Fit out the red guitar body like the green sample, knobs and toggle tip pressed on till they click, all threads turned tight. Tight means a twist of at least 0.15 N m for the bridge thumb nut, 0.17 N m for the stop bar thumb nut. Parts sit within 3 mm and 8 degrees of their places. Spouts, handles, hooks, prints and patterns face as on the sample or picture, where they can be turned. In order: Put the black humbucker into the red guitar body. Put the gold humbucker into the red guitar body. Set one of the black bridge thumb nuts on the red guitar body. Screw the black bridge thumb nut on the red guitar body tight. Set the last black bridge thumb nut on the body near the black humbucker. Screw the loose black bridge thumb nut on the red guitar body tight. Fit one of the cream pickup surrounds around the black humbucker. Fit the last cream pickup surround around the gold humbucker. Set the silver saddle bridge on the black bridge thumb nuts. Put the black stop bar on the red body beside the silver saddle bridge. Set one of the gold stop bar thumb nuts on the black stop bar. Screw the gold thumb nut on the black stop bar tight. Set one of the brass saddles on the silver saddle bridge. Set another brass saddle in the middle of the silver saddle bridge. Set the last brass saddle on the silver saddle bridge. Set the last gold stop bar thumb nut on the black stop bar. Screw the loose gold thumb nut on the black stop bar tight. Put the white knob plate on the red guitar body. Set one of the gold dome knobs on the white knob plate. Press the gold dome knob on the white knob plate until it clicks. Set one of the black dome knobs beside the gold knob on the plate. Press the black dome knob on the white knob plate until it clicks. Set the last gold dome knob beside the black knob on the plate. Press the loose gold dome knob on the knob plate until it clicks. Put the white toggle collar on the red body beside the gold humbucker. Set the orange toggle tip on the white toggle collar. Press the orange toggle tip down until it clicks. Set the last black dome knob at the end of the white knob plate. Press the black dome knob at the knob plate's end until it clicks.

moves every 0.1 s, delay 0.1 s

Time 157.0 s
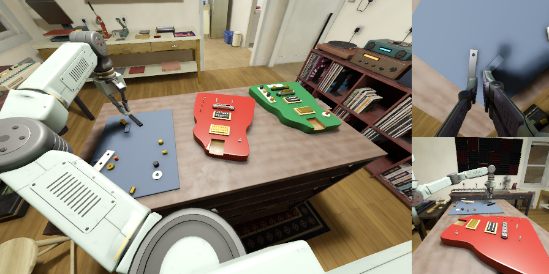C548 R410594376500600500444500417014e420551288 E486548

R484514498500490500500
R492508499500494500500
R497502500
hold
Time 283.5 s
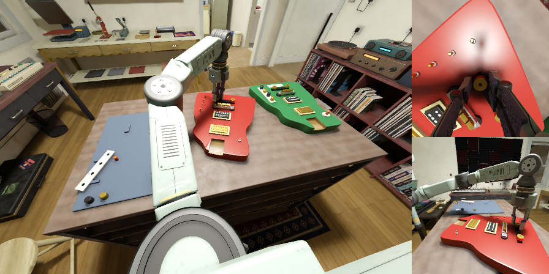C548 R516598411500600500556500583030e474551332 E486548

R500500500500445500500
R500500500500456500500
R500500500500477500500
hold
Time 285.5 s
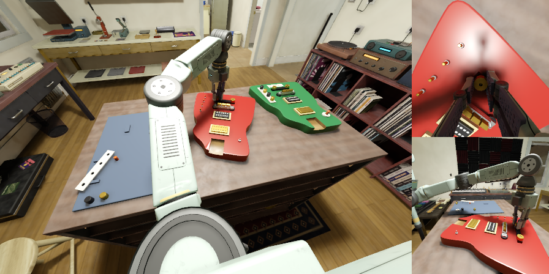C548 R516598411500600500589500545022e474552332 E486548

R501500500500557500500
R501500500500558500500
R501500500500556500500
R501500500500556500500
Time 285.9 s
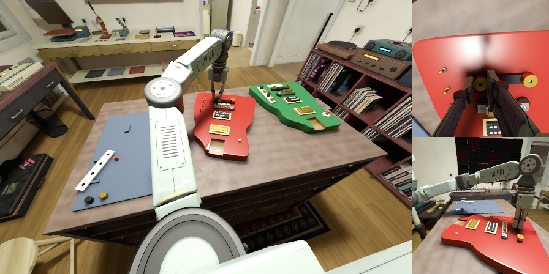C548 R516598411500600500594500466022e474553332 E486548

R501499500500556500500
R501499500500558500500
R501499500500557500500
R501499499500557500500
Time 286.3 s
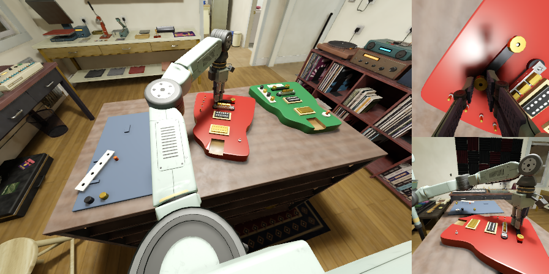C548 R516598411500600500540500409022e474554333 E486548

R501499499500557500500
R500499499500557500500
R500499499500557500500
R500499499500557500500
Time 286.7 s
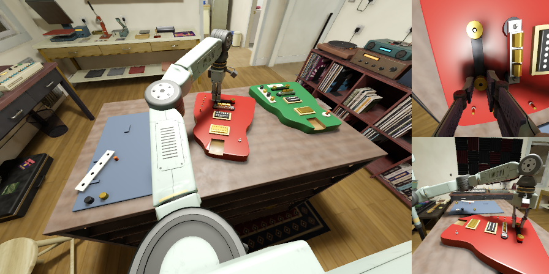C548 R516598411500600500461500408022e474555333 E486548

R500499499500557500500
R500499499500557500500
R500499499500556500500
R500499499500556500500
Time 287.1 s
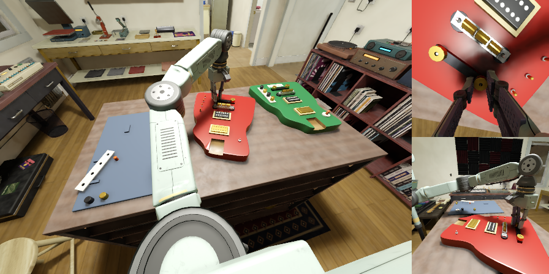C548 R516598411500600500406500466022e474556333 E486548

R500499500500556500500
R500499500500545500500
R500499500500522500500
hold
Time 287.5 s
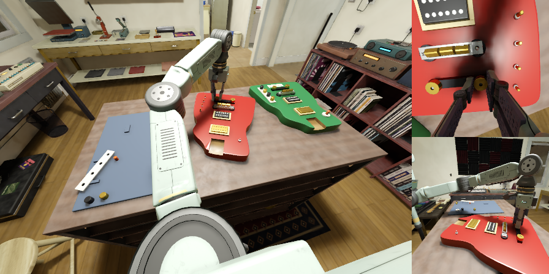C548 R516598411500600500406500533022e474557333 E486548

R499499500500501500500
hold
hold
R500499500500499500510
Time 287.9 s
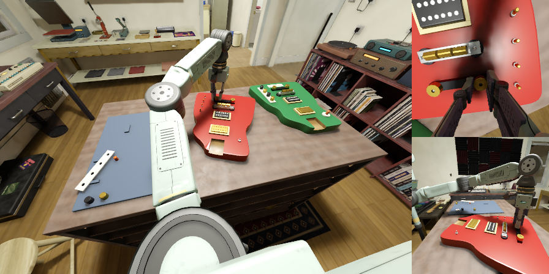C548 R516598411500600500406500535022e473557333 E486548

R500499500500499500508
R500499500500500500500
hold
R500501500500489500500
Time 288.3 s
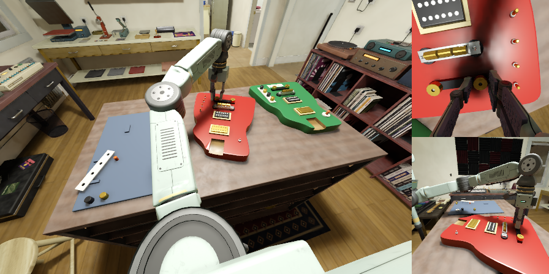C548 R516598411500600500406500534030e474557333 E486548

R500501500500467500500
R500500500500451500500
R500500500500445500500
R500500500500446500500
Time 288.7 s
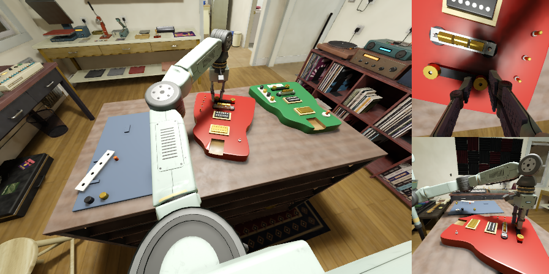C548 R516598411500600500401500486030e474556333 E486548

R500500500500446500500
R500499500500445500500
R500500500500446500500
R500500500500446500500
